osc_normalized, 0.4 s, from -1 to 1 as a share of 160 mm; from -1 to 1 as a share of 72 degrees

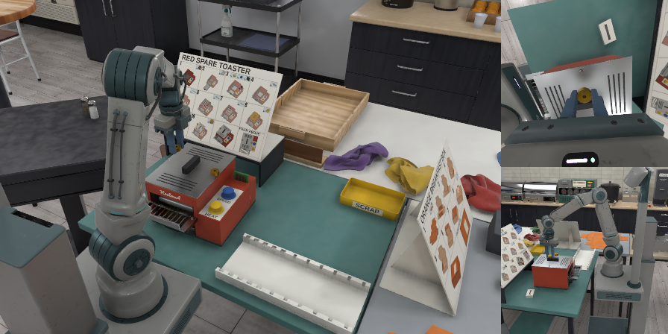R 468 114 231, 0 -1 -100, 99 -16 0, 25. Base. Camera -420 -522 913, 75 33 -58, 40 -92 0

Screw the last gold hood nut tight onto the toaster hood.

[0.015, 0.175, -0.004, -0.002, 0.001, 0.072, 0.71, 0.000, 0.000, 0.000]
